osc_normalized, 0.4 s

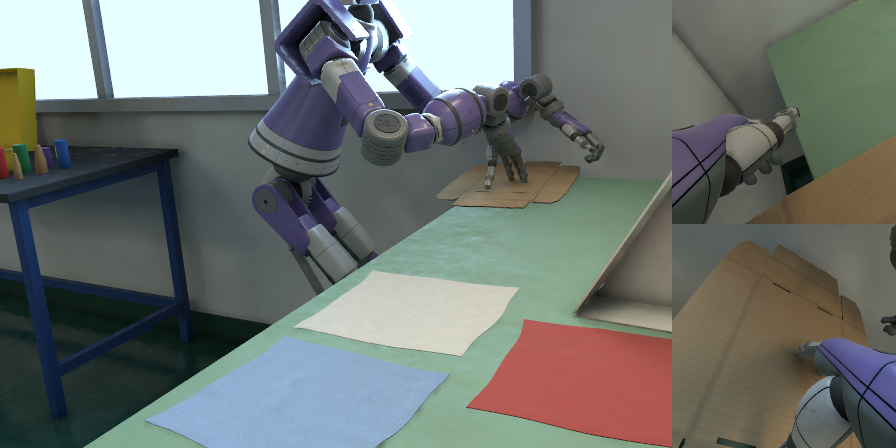R 450 -77 816, -6 -20 -98, 31 93 -21, 96, tips 15 -6 124, 25 134 107, 3 151 104, -13 131 110. L 611 112 828, -1 -14 -99, -100 7 0, 0, tips 65 -96 80, 23 -80 105, 5 -84 111, -14 -79 106. Base. Camera 754 -1841 1228, -37 89 -27, 93 37 -8

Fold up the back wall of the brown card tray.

[0.000, 0.000, 0.000, 0.000, 0.000, 0.000, -1.00, 0.000, 0.000, 0.000, -0.003, -0.008, 0.004, 0.021, -0.003, 0.010, -0.034, -0.005, -0.005, 0.017, -0.001, -0.258, -0.002, 0.006, -0.001, 1.00, 0.000, 0.000, 0.000, 0.000, 0.000, 0.000, 0.000, 0.000, 0.000, 0.000, 0.000, 0.000, 0.000, 0.000, 0.000]
